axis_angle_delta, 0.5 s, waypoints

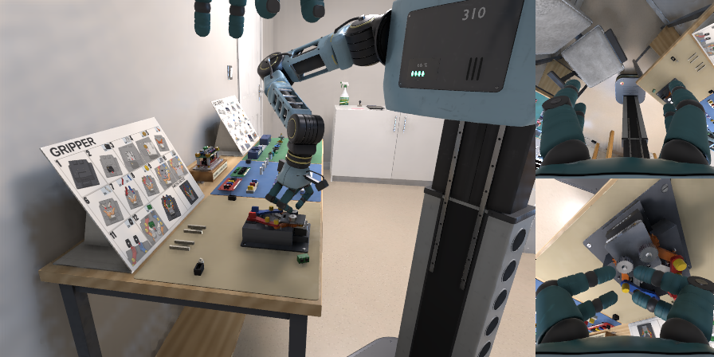R 290 -250 61, 6 -20 -98, 96 29 0, 18, tips 19 -17 109, 19 17 109, -19 17 109, -19 -17 109. L 563 87 448, 0 0 -100, 0 -100 0, 112, tips 19 66 131, 19 -66 131, -19 -66 131, -19 66 131. Base. Camera 695 350 401, -47 -82 -33, -87 50 0

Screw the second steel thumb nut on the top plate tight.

right position: 1.0 0.6 -0.1; rotation: -0.01 0.01 1.00 31.2; gripper: 0.5; thumb: 0.0 0.5 0.0; index: 0.0 -0.7 0.0; middle: 0.0 -1.0 0.0; ring: 0.0 1.0 0.0
left position: 0.0 0.0 0.0; rotation: -0.52 -0.85 0.01 0.1
base: 0.0 0.0 0.0
